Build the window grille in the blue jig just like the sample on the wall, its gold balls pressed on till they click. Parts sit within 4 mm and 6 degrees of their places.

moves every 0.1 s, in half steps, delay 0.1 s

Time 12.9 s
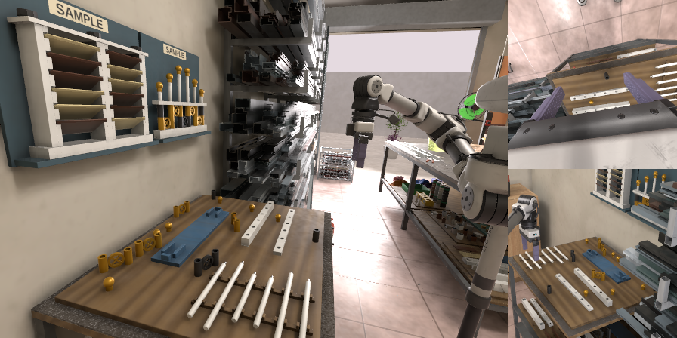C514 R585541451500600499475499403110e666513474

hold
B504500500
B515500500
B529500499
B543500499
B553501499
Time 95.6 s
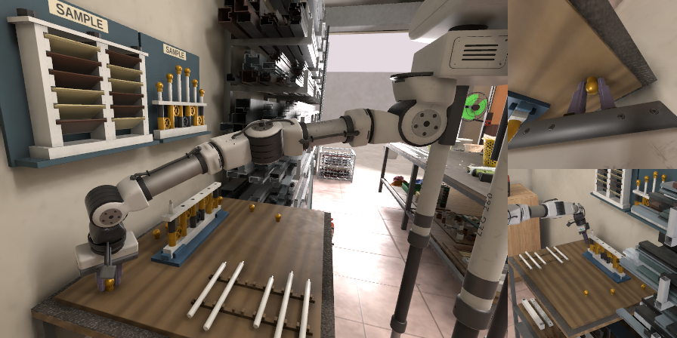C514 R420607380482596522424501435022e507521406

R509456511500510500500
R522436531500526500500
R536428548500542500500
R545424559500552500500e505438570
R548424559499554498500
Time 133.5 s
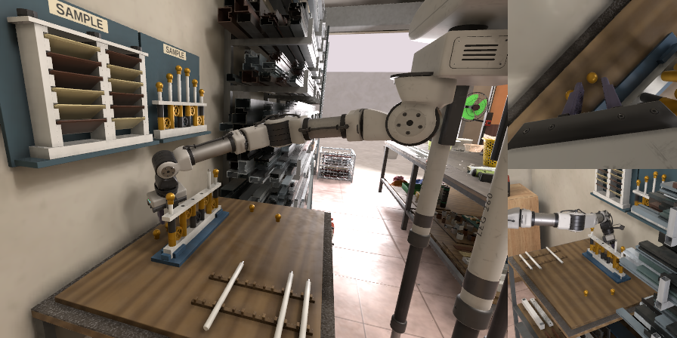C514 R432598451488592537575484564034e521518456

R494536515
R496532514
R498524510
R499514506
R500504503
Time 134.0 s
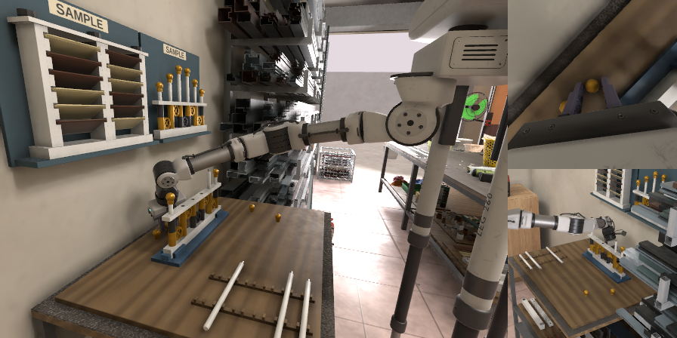C514 R431606454488592537575484564034e521523454

hold
R500500500500500500466
hold
hold
hold
hold
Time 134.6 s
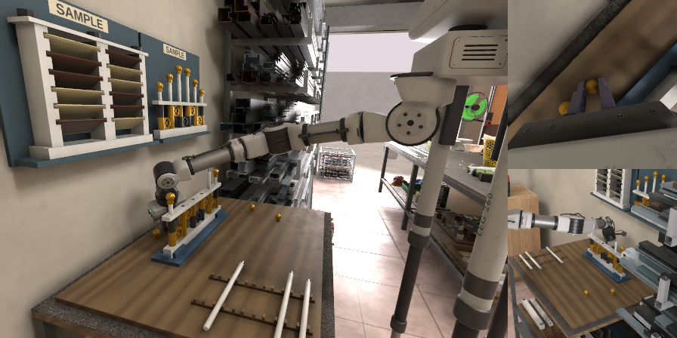C514 R430606454488592537575484564021e521524454

hold
R504476502500502500500
R512450506500508500500
R528424513500518500500e516452536
R547412516500528500500e524444545
R556402522500534500500e528446547
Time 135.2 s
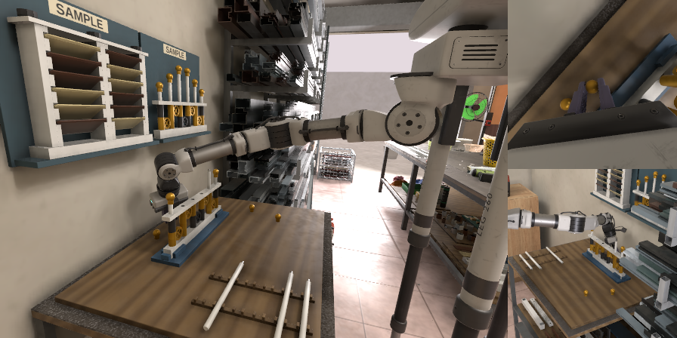C514 R433597455490592538579484560021e523518458

R559400522499538498500e531448542
R559400522499538498500e529444536
R558402520499536498500
R558402520500536497500
R558402520502538499500
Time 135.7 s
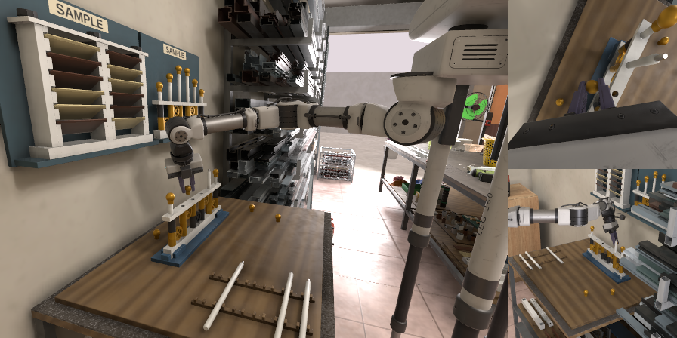C514 R448571461502592538593484532021e531504469

R558400520500538500500e530442522
R558400520499536498500e533420515
R556402522499536498500e533404506
R553410521500536497500e530418502
R539438520499534498500e522454502
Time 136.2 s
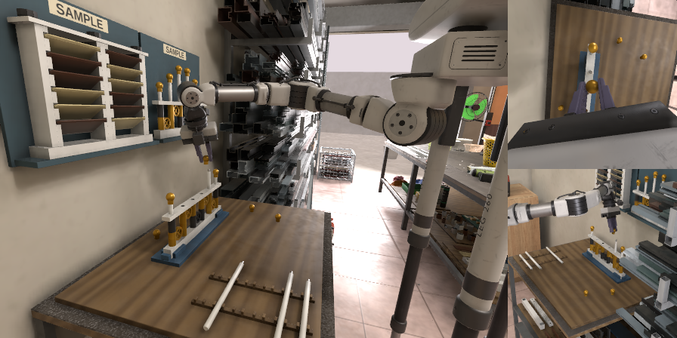C514 R463545467515592536599483501021e539486475

R521472519500528500500
R495516519500522500500
R477546516502514499500
R472556513500506500500
R476548509500502500500
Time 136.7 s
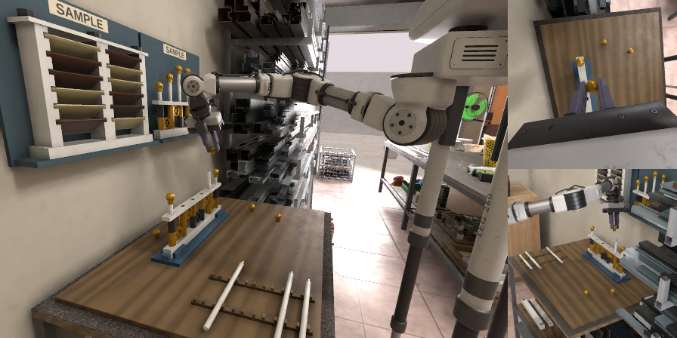C514 R466541472524592531596482478021e539484474

R487526503
hold
R500500500
hold
R500502500
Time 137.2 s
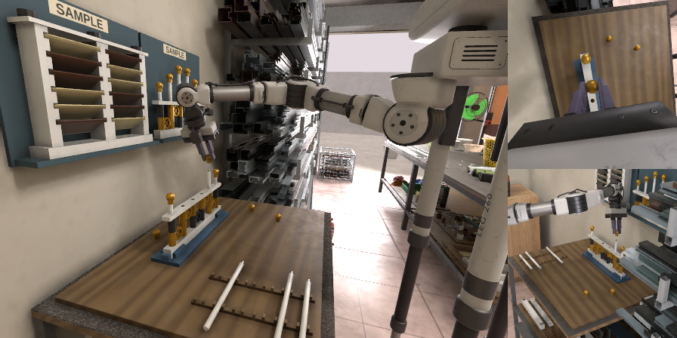C514 R462548473525592531596482477021e536488473

R497514500
R497524500e496506498
R500526500
R500522500
R500518500
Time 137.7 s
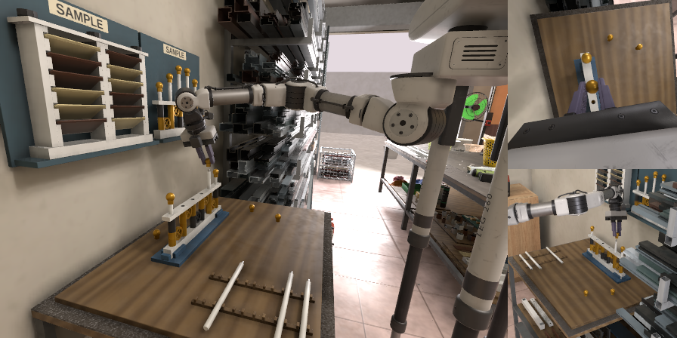C514 R462552473525592531596482477021e536489473

R500516500
hold
hold
hold
R500506500
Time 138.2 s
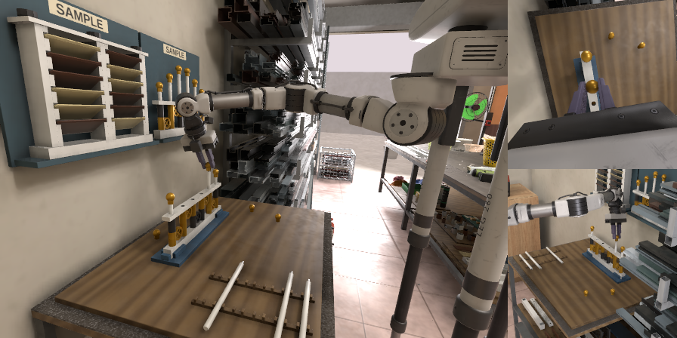C514 R462555473525592531596482477021e536491473

R500512500
R500514500
R500514500
hold
hold
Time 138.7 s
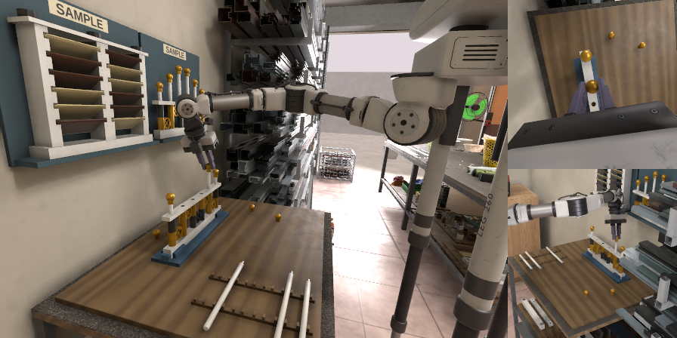C514 R462556473525592531596482477021e536492473

R498508501500500500512
R498502501500500500517
hold
hold
hold
R500494500
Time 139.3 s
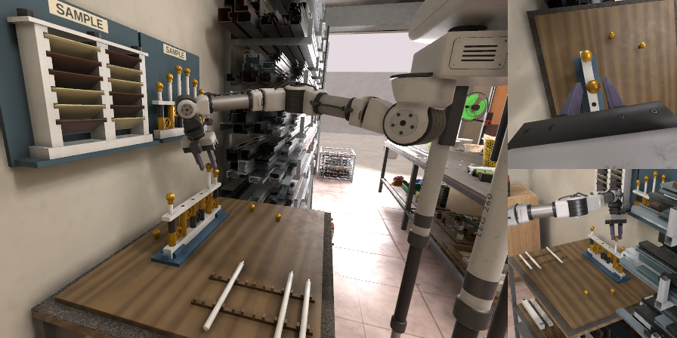C514 R462556473525592531596482477038e535492473

R500476500
R502458499498500501500
R504448492497502503500e510466500
R506454482493502503500e513472503
R515486465485502507500e521492517
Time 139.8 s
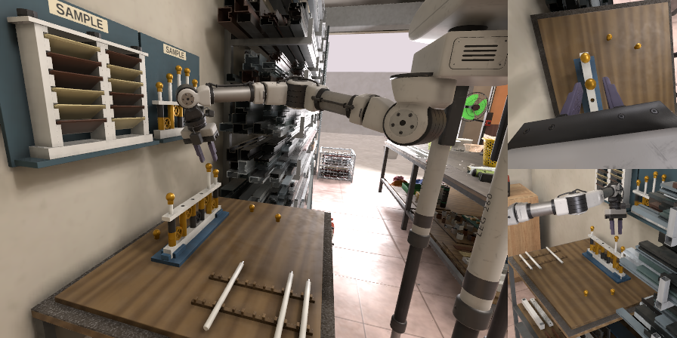C514 R463547472524592530596483477038e537488473

R524522447476502509490
R532550431470502511500
R533564420467504514500
R535568416463506514500e548558541
R536568414463504514500e550558537
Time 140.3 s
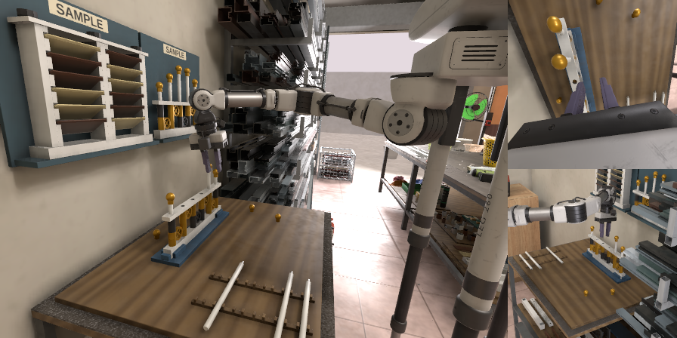C514 R470556455515599506597487478028e545493481

R536566414463504514500
R536566414463504514500
R535566416463504514500
R535566416463504514500
R536564417463504514500e557586510
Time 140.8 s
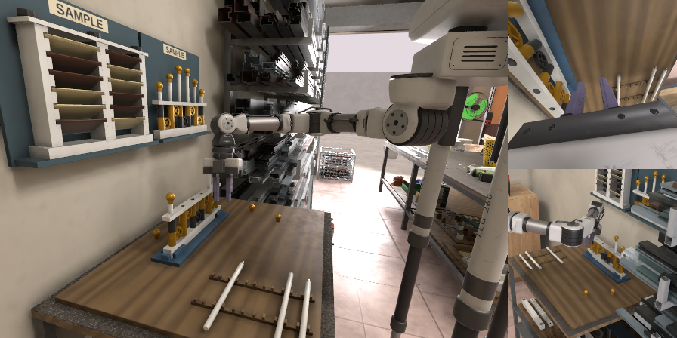C514 R479571435503597476597492477028e558512489

R536564417466504515500
R536562417466504515500
R536560417463504514500
R536560420463504514500e566596480
R534556424467504514500
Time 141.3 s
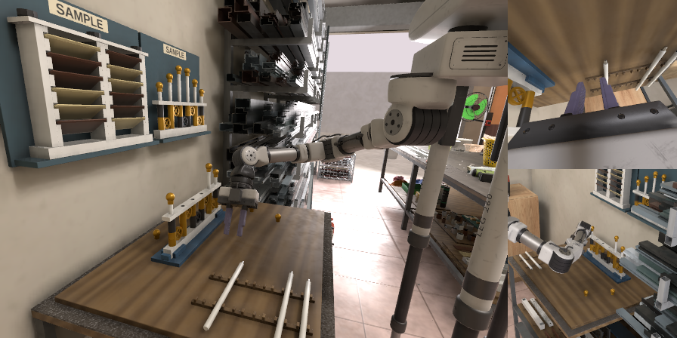C514 R489589411488582444597497475028e574537489

R525542439475504510500
R517528458482502507500
R509516480491502505500
hold
R501500502500500500500
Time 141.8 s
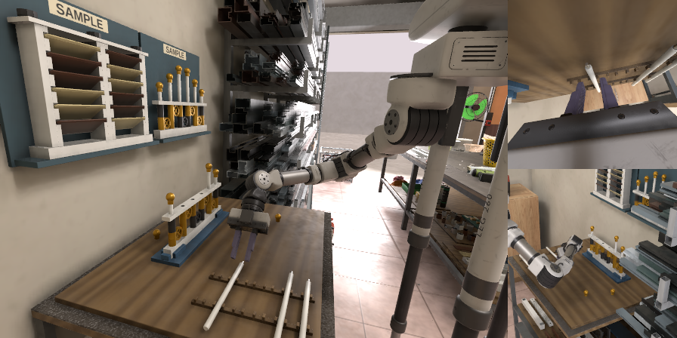C514 R494597400481570431596500473028e585553484

hold
R499502498
R497510493
R495518484
R494526477
R493528475
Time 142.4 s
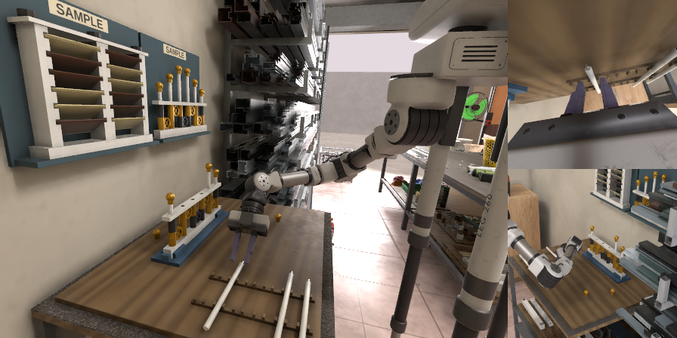C514 R494599399481570431596499473028e584554483

R494524477
R493520482500500500472
R497512490
R499504496
hold
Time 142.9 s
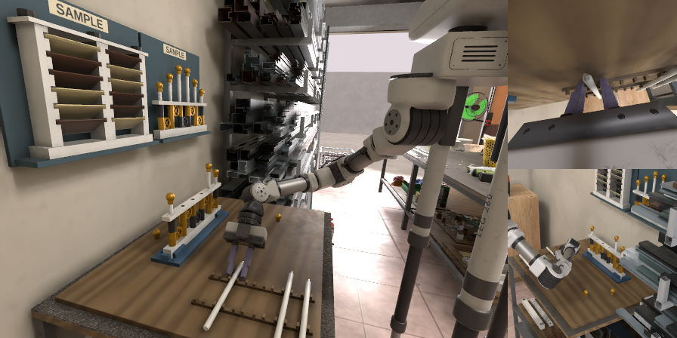C514 R492605393481570431596499473025e581557480

hold
hold
R500496500
R500476503
R498454507504498502500e490472516
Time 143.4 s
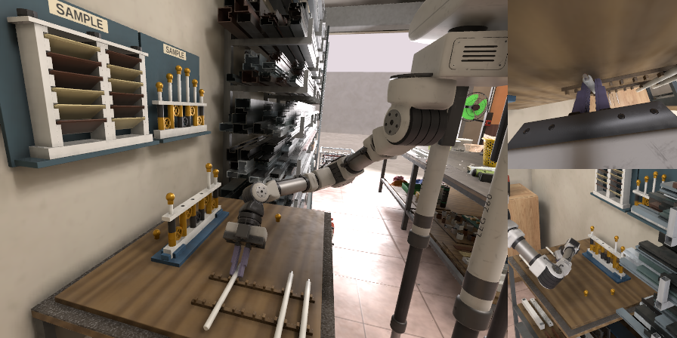C514 R492604393481570431596499473011e581557480

R489436524517490505500e469442528
R480424542531484506500
R474418554540480509500
R471416559544476511500
R469416563546476512500
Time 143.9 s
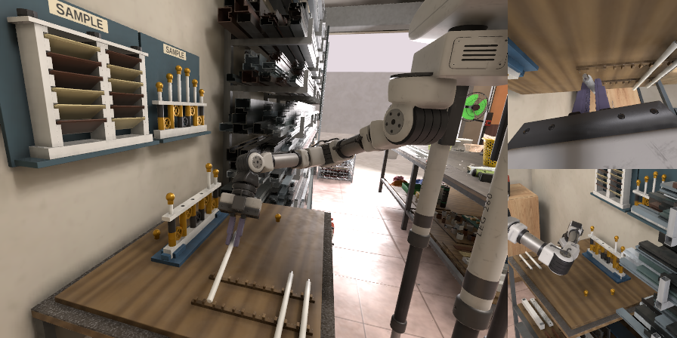C514 R488586402484584447599510486011e572541487

R467416565546476512500e453390515
R467416565546476512500e457388507
R467414565544476511500e464392500
R467414565544478511500
R467414565546478512500
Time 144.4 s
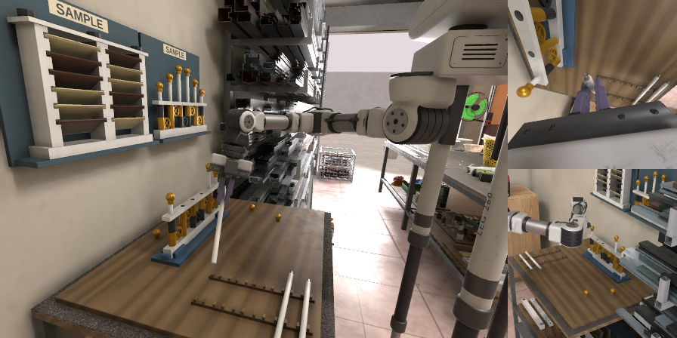C514 R481566418482596478597521512011e559512489

R466414563547476511500
R466412566547476511500e486410483
R465410564546478512500e496412483
R465412564546478512500e502422483
R463422566546476512500e505432483
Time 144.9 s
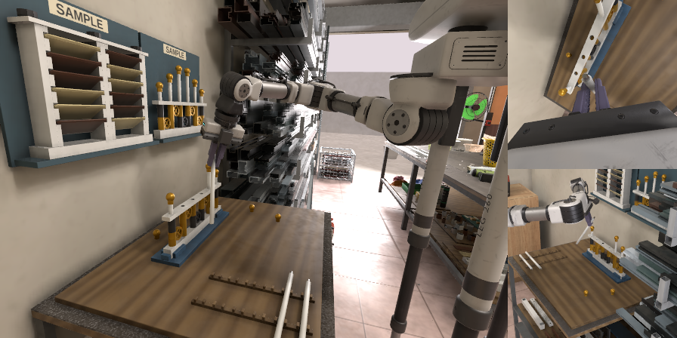C514 R470541436471594518588519544011e555488486

R463436568546476512500
R459456574546476512500
R458476575544478511500e504492499
R465498562535482508500e501520507
R474508544525488506500e500526510
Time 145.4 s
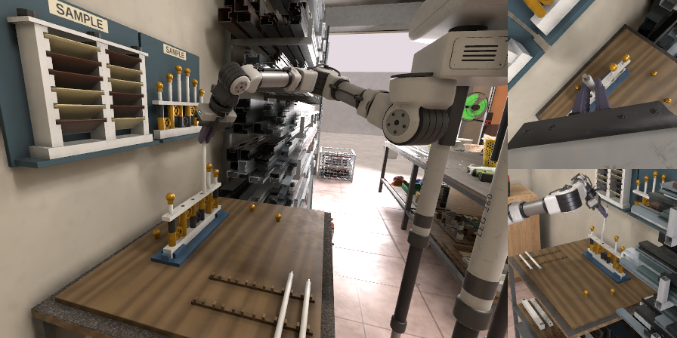C514 R461528453456579543576507565011e557477483

R486510524514494504500e501512504
hold
R500500500
hold
hold
R500504500
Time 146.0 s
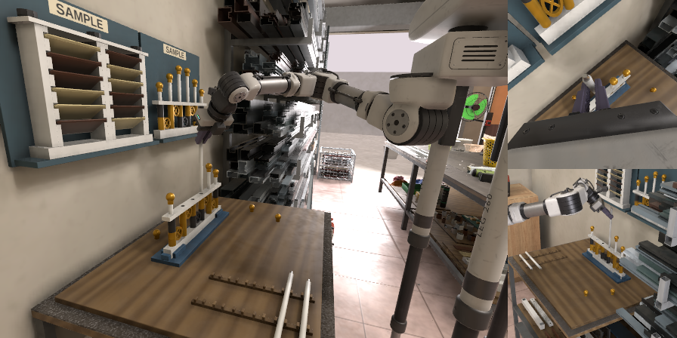C514 R457530459451572550572501569011e557480485

R500510500
R500512500
R500512500
R500512500
R500512500
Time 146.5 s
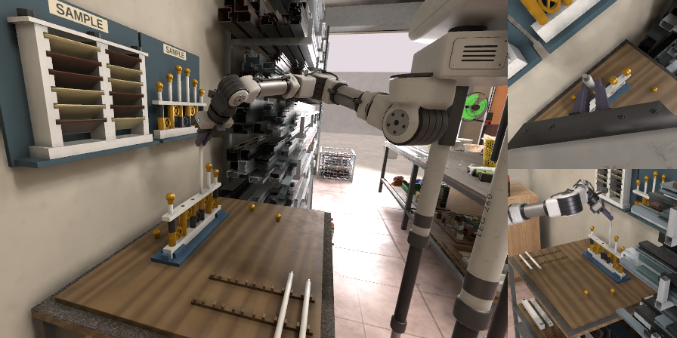C514 R457532459451572550572501569011e557481485

R500510500
R500510500
R500510500
R499510498
R499506498
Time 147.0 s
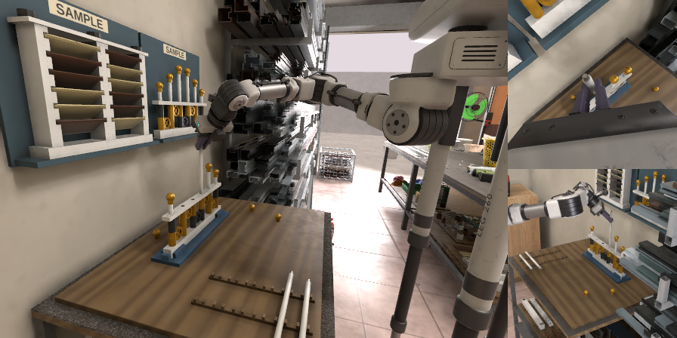C514 R457535459451572550572501569011e557482485

R500502500
hold
hold
R502518499
R502536499
R500550500
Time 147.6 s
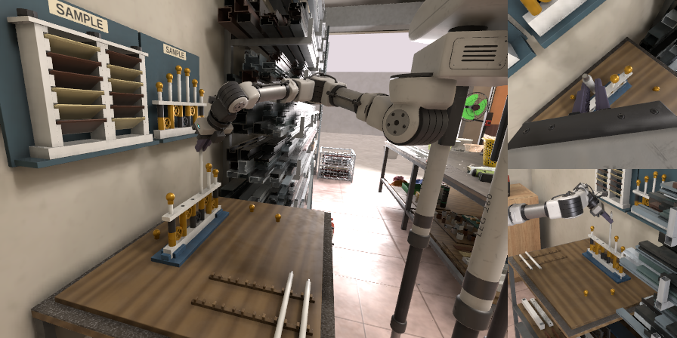C514 R457537459451572550572501569011e556484485

R500554500
R500554500
R500554500
R500550500e493520501
R500544500
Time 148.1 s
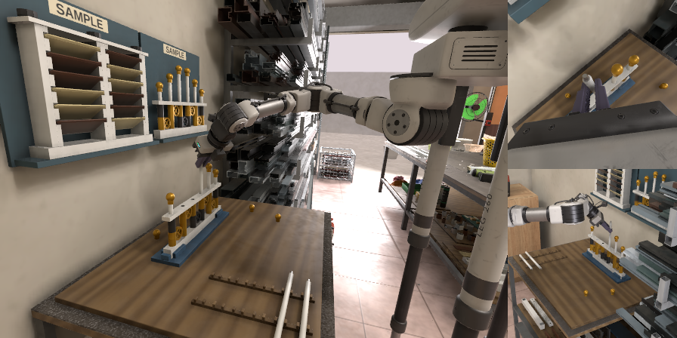C514 R457551459451572550572501569011e554491486

R502536499
R502532499
R499526498
R500518500
R500510500
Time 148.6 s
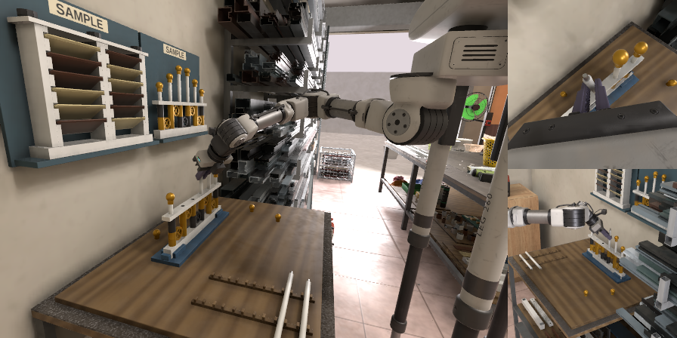C514 R457561459451572550572501569011e553496486

hold
hold
R500502500500500500516
hold
hold
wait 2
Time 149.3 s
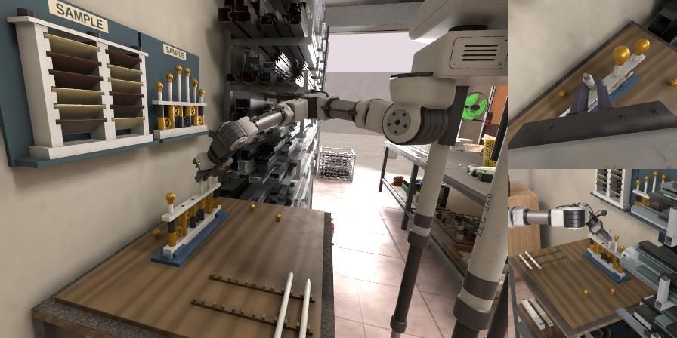C514 R457562459451571550572501569016e553497486

hold
R506490495
R517476483
R520464471497500500500
R511460460496500498500
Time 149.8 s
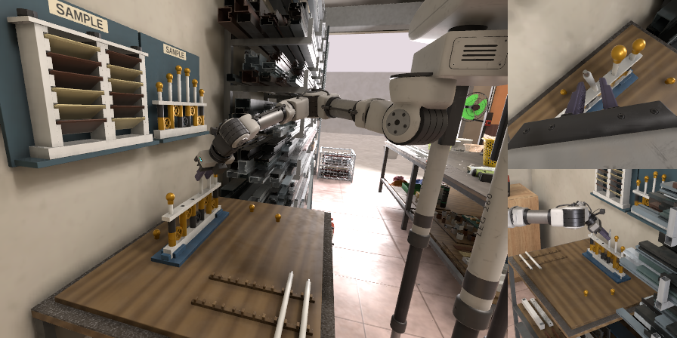C514 R458560457451571550572501569027e553495486

R486472457491500495500
R451494455485500491500
R424516456480500491507
R409528457476500489500e432528457
R412546463474502487500
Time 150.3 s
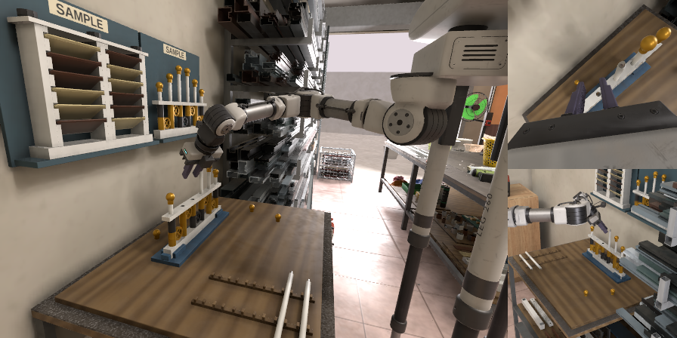C514 R449556445456580540572505569027e545496481

R421566471472502487500
R437588482472500487500
R453600492473500489500
R465606498476500489500e477568472
R471606503477500490500e484562474
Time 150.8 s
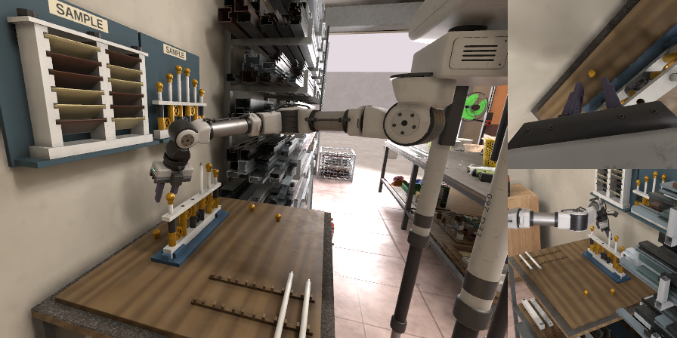C514 R432577439468593519575513565034e531510470

R478594502478500492500e484554474
R484570503485500494500
R491540502492500496500
R496518501
hold
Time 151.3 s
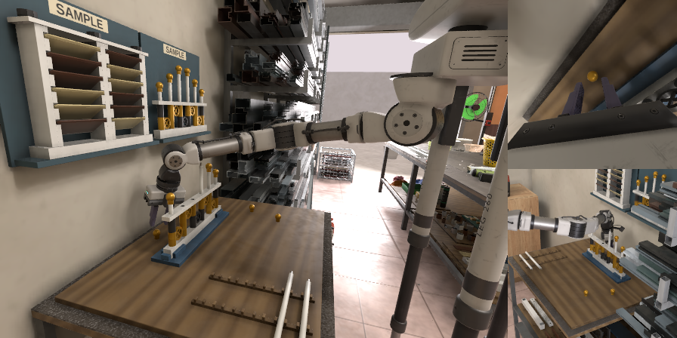C514 R428595439474596506575516564034e527522463

hold
hold
R498512501
R494524502
R491534502
R490538503
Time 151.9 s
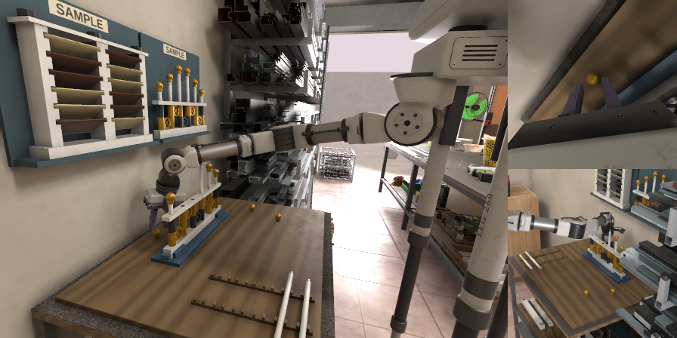C514 R427598439474596505576517563034e527524462

R491534502
R494526502
R496514501
hold
hold
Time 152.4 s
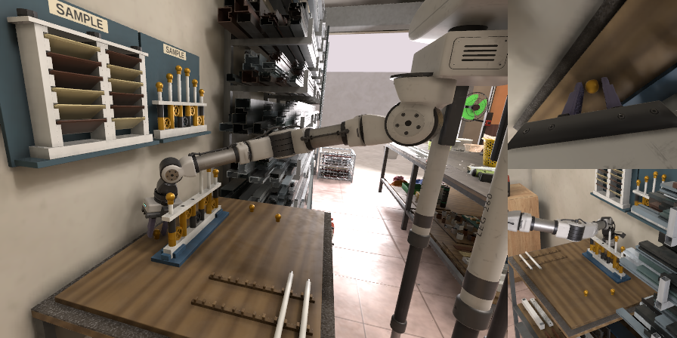C514 R425606440474597506576516563034e525528458

R500500500498500501466
hold
R500500500
hold
hold
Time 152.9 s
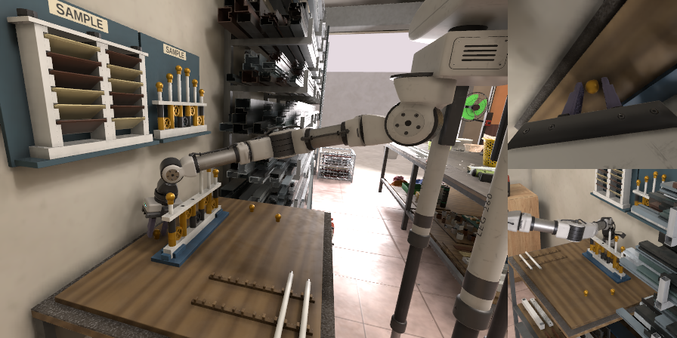C514 R425606440474596505575517563030e526528459

hold
hold
hold
R500476500
R500450500
R507424502500504500500e506456523
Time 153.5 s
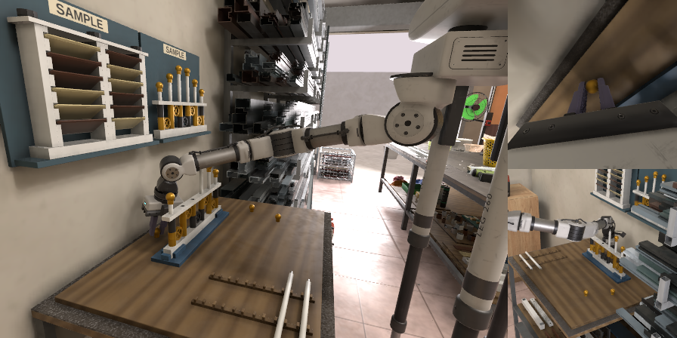C514 R425603440474596505575517563021e526528459

R515412503500506500500e508448529
R529406505499512498500
R545410505499518498500
R563416508500524500500
R576422511502530499500e549452551
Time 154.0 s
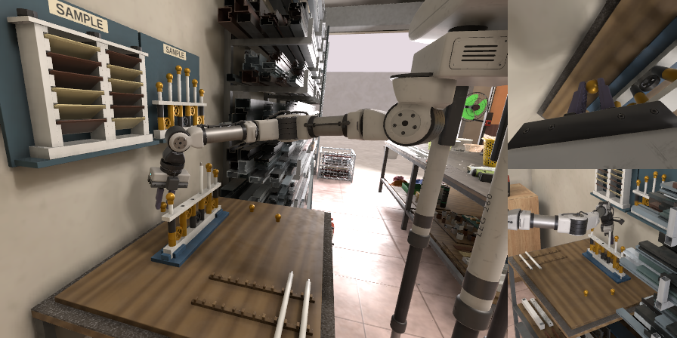C514 R432579441474596508582517555021e530516468

R584428512499534498500
R588434511499536498500
R591436511499536498500
R591434511500536497500
R592434513500536497500e555460533
